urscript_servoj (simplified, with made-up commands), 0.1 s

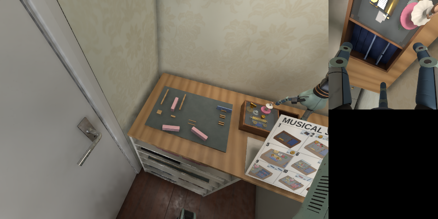R joints 18 56 48 2 69 -17, 632 -206 98, 0 0 -100, 100 -3 0, 142, tips 0 -83 147, 70 40 147, -70 41 147. Torso joints 279. Base. Camera 40 236 698, 54 20 -82, 36 -93 0
servoj([0.3075, 0.9776, 0.8340, 0.0406, 1.1995, -0.2930])
rq_move(0)
set_thumb([0.000, -0.083, 0.147])
set_index([0.070, 0.040, 0.147])
set_middle([-0.070, 0.041, 0.147])
set_torso([0.279])
set_base([0.000, 0.000, 0.0000])

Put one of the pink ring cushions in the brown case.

servoj([0.3010, 0.9336, 0.8405, 0.0389, 1.2362, -0.2846])
rq_move(6)
set_thumb([0.000, -0.076, 0.148])
set_index([0.065, 0.037, 0.149])
set_middle([-0.064, 0.038, 0.149])
